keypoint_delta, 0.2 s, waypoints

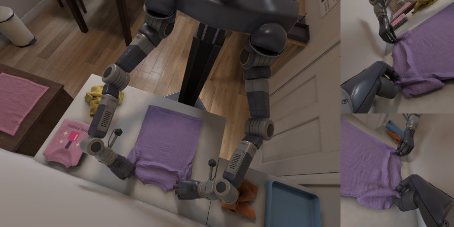R -138 808 74, 5 100 -4, 83 -7 -56, 1, tips 16 41 123, 21 58 125, 4 57 124, -12 53 122, -27 55 109. L 117 808 -4, -7 100 0, 100 7 -4, 2, tips 15 -40 122, 21 -57 124, 4 -57 124, -12 -54 122, -28 -56 109. Base. Camera 1615, 7 91 41, 100 -7 0

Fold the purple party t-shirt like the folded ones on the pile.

R495506504494500504505499496t499493501i500504500m500506501r500508500l499509500 L505507499509500501493499501t500507502i500495501m500495501r500492500l499492501 B500500500
